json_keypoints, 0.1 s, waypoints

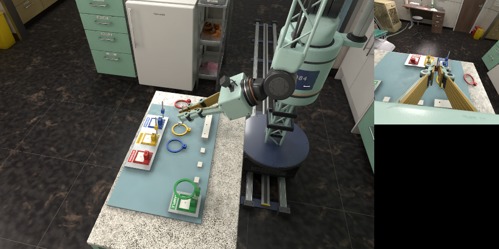R 642 -487 151, -2 -82 -57, -100 1 2, 10. Base. Camera 1276 -342 788, -67 -15 -73, -21 98 0
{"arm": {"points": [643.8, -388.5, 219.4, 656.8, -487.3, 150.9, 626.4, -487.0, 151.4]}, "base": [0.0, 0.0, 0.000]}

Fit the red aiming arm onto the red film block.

{"arm": {"points": [660.8, -401.2, 215.9, 671.4, -502.0, 150.9, 651.4, -502.1, 150.9]}}
